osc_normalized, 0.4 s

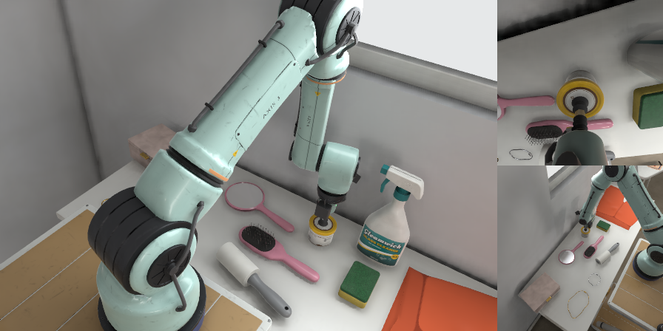R 723 -180 59, 0 1 -100, 0 -100 -1, 0. Camera 15 -364 814, 66 39 -64, 55 -83 6

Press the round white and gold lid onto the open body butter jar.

[-0.002, -0.002, -0.094, 0.000, 0.000, 0.000, 1.00]
